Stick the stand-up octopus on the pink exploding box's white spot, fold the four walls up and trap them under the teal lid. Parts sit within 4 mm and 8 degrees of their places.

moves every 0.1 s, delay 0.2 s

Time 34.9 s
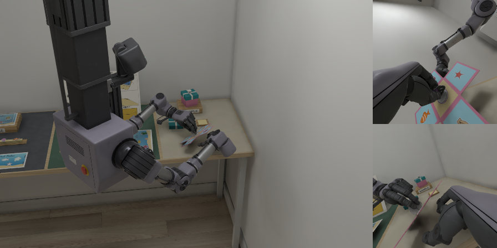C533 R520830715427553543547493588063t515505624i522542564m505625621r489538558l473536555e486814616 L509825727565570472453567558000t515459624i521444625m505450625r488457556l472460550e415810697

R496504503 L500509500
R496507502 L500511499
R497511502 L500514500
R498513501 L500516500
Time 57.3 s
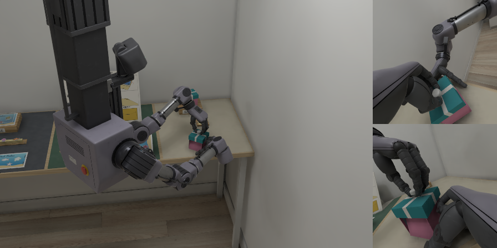C533 R521842719427550547547486587080t510480620i522541564m505610625r489538558l473535556e490811617 L516823723505600499412505548014t515470624i522439625m505442625r488457555l472460551e441797683

R527497483t500497499i500501500l500501497 L501500500t502487496i499507498m500507497
R528491481 L500503500
R528485479t500502500m500501500l500501500 L499505500
R528479478t500502501i500501500l500500502 L499507500
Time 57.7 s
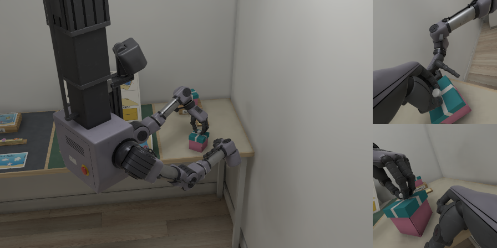C533 R531841713427550547547486587081t510480619i522541563m505610625r489538558l473536553e496810614 L516823723505600498412505548014t515470624i522439625m505442625r488457555l472460551e441797683

R526477478t500504502 L499507501
R524476480t501505502l500500501 L499507501
R519480484t500503501 L499506501
R512488490 L499505500
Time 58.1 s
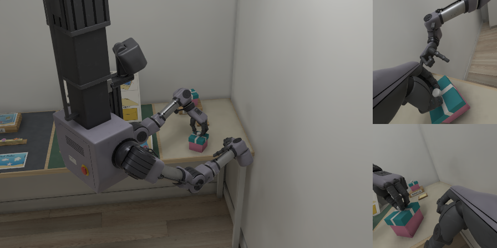C533 R543832703427550547547486587079t510482620i522542563m505611625r489538558l473536554e504808609 L516826723505600498412505548014t516470624i522439625m505442625r488457555l472460551e440798682

L499504500t501485496i499509498m500507497
L499503500t501483495i499510497m500508496
L499502500t501481494i499511497m500509496
L499502500i499511496
